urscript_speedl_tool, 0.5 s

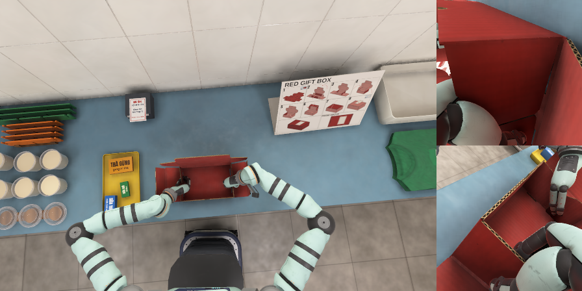R 55 1157 69, 9 99 -7, -99 9 -7, 2, tips 14 30 105, 18 44 106, 4 45 105. L -168 1164 96, -13 74 66, -99 -6 -12, 0, tips 12 -33 104, 18 -45 105, 4 -44 106. Base. Camera 1990, 0 98 21, 100 0 0

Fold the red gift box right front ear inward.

speedl(in_tool([-0.010, -0.058, -0.196, -0.39, -0.33, -0.01]), a=5) # right
rq_move(157) # right
set_thumb([-0.001, -0.034, 0.000]) # right
set_index([0.000, 0.039, 0.000]) # right
set_middle([0.000, 0.033, 0.000]) # right
speedl(in_tool([0.000, 0.000, 0.000, 0.00, 0.00, 0.00]), a=5) # left
rq_move(255) # left
set_thumb([0.003, -0.002, 0.001]) # left
set_index([0.000, 0.000, 0.000]) # left
set_middle([0.000, 0.000, 0.000]) # left
set_base([0.000, 0.000, 0.000])
